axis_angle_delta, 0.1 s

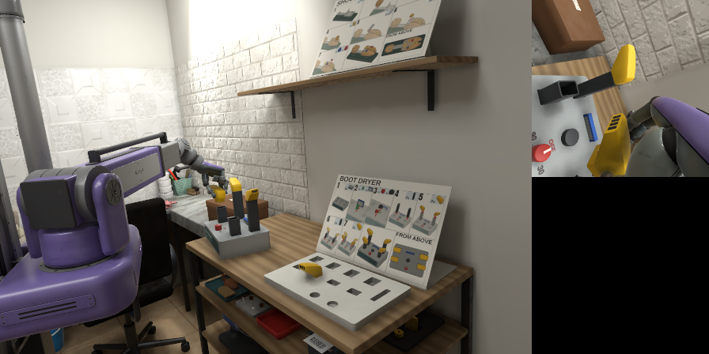R 429 572 228, 20 -36 -91, 86 51 -1, 36, tips 15 20 122, 24 70 123, 6 70 123, -8 29 65, -17 31 57. Camera 237 -778 529, 27 94 -19, 95 -29 -9

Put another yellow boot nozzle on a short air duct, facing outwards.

position: 0.5 4.8 -0.8; rotation: 0.09 -0.32 -0.94 9.5; gripper: 2.1; thumb: 0.1 1.4 -0.3; index: -0.1 -0.7 -0.1; middle: 0.0 -0.7 -0.2; ring: 0.0 0.0 -0.1; little: 0.0 0.0 0.1
